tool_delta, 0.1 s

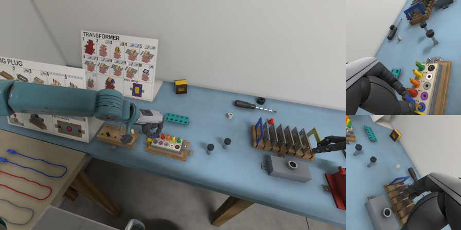R 411 383 162, 1 100 0, -26 0 97, 96, tips 15 -12 123, 21 106 124, 4 106 125. L -68 481 337, 1 100 0, -82 0 -57, 0, tips 15 -37 125, 16 -58 126, 7 -44 67. Base. Head 15 48. Camera 577, 0 74 67, 100 0 0

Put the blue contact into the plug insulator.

L500500511t501493498i501507498m500500501 B500500500
